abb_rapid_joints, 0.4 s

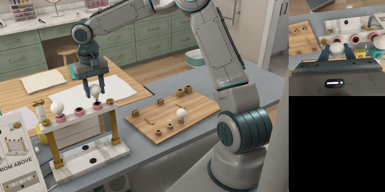R joints 25 35 56 93 -30 69 -126, 563 122 293, 0 0 -100, 28 96 0, 43. Torso joints 603. Camera -158 560 759, 62 -59 -51, -71 -70 -5
MoveAbsJ [24.9,34.6,56.0,93.4,-30.3,68.8,-125.9], vmax, fine, tool0;
g_MoveTo 43.3;
Set_torso [602.9];

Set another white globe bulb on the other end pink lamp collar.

MoveAbsJ [24.8,34.9,55.7,93.8,-30.7,68.0,-125.7], vmax, fine, tool0;
g_MoveTo 40.2;
